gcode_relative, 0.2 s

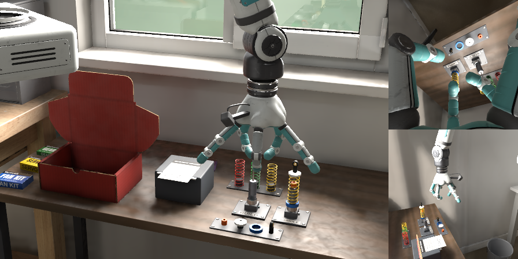R 509 -189 184, 0 -1 -100, 73 68 -1, 46, tips 0 -34 136, 112 -37 129, 17 24 133, -17 24 133, -112 -37 129. Base. Camera -226 -966 661, 55 75 -36, 81 -59 1

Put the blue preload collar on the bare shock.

G91 G1 X14.5 Y14.0 Z-27.6 A0.4 B-0.1 C-5.4 S39.4
M100 (thumb) 0.0 2.4 2.8
M100 (middle) -0.6 -1.4 -1.2
M100 (ring) 0.6 -1.4 -1.2
